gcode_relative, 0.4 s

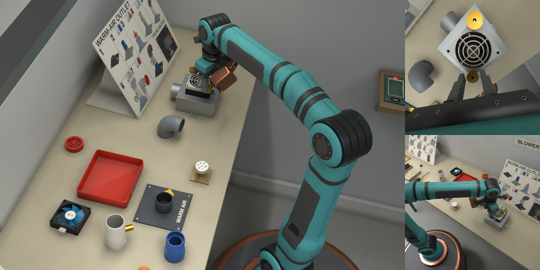R 433 -353 113, 0 0 -100, -48 -88 0, 34. Camera 187 1046 1326, 12 -69 -71, -96 -25 8

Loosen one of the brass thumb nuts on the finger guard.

G91 G1 X0.6 Y0.1 Z0.8 A0.0 B0.1 C10.8 S0.0
